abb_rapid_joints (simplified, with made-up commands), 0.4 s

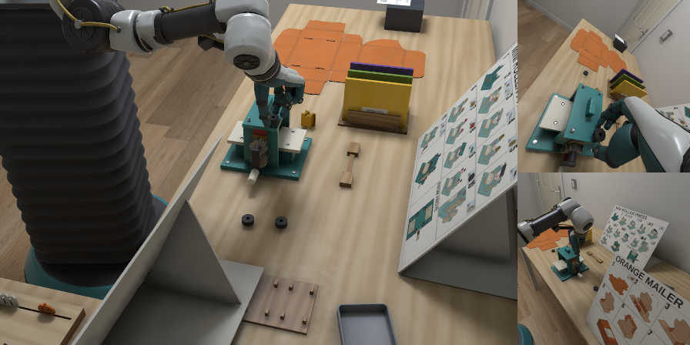R joints 41 33 62 60 -93 -66, 542 -411 139, 0 0 -100, 55 84 0, 30, tips 15 25 124, 23 69 125, 6 70 125, -10 40 66, -21 39 60. Torso joints 428. Base. Camera 521 -1348 720, -1 79 -61, 100 0 -1
MoveAbsJ [41.2,32.8,62.3,60.0,-93.0,-65.8], v10, fine, tool0;
g_MoveTo 29.9;
Set_thumb [14.6,24.5,124.0];
Set_index [23.5,69.2,125.2];
Set_middle [5.9,69.7,125.2];
Set_ring [-9.6,40.0,66.0];
Set_little [-21.1,39.0,59.5];
Set_torso [427.6];
Set_base [0.0,0.0,0.0];

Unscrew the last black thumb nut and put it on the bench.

MoveAbsJ [25.2,33.3,85.5,44.4,-76.8,-19.1], v300, fine, tool0;
Set_thumb [14.5,24.7,124.0];
Set_index [23.9,69.9,125.3];
Set_middle [5.8,70.2,125.2];
Set_little [-20.9,39.0,59.7];
